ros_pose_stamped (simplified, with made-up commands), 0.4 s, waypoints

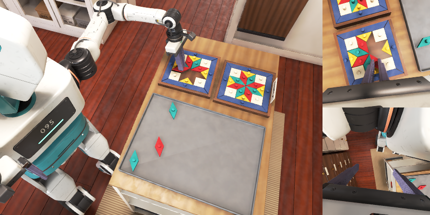R 213 -181 226, 0 0 -100, 0 100 0, 128. L 267 608 52, 25 3 -97, 15 -99 1, 14. Base. Camera 599 -67 936, -28 42 -86, 83 56 1
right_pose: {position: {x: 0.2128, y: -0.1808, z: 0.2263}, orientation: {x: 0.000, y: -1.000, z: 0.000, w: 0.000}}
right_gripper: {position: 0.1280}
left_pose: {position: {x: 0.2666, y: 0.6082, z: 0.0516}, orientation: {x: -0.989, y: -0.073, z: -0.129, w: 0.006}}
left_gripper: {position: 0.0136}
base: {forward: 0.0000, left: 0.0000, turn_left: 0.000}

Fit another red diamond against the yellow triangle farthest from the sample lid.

right_pose: {position: {x: 0.2128, y: -0.1811, z: 0.2262}, orientation: {x: 0.000, y: -1.000, z: 0.000, w: 0.000}}
left_pose: {position: {x: 0.2659, y: 0.6076, z: 0.0428}, orientation: {x: -0.989, y: -0.073, z: -0.129, w: 0.006}}
left_gripper: {position: 0.0083}
